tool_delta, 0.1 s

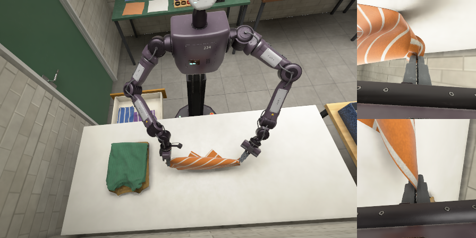R -157 1091 231, 2 82 -57, 3 -57 -82, 2. L 304 1094 248, -54 59 -60, 76 3 -65, 2. Base. Camera 2014, -8 89 45, 100 9 0

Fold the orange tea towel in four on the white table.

R501497525503500500499 L512509520498503499498
